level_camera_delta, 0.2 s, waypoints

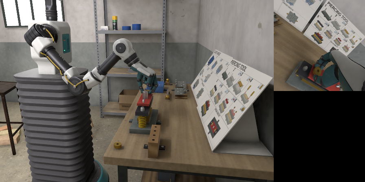R 44 275 936, 0 100 0, 99 0 -16, 20, tips 15 27 125, 25 62 127, 6 62 125, -10 43 56, -22 42 51. Base. Camera 411, 0 28 96, 100 1 0

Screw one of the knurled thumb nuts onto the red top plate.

R500501498500500500504t500497500i500503500m500503500r500500500l500500500 B500500500
